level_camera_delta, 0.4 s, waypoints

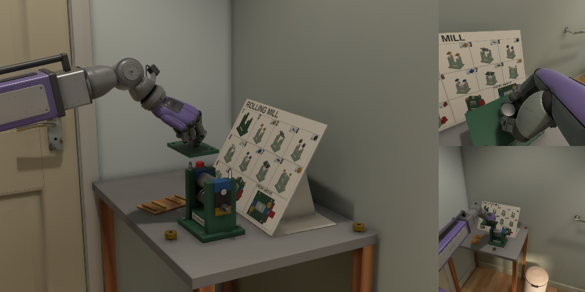R -68 340 1416, 18 86 47, 93 1 -38, 17, tips 13 29 122, 23 60 122, 5 60 123, -8 28 65, -17 31 56. Base. Camera 555, 0 25 97, 100 1 0

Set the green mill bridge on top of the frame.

R543510442500500500485t506525489i499489497m501488495r500500500l500500501
